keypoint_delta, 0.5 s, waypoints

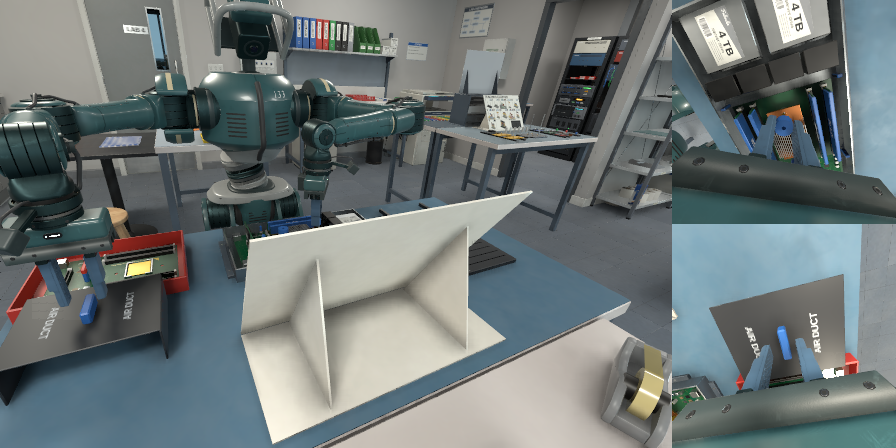R -356 314 373, 0 100 0, -90 0 -43, 33. L -33 347 728, 0 100 0, -8 0 -100, 23. Base. Camera 419, 2 44 90, 100 -5 0

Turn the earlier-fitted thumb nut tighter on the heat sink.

R500500500 L500509501501500503500500492 B500500500
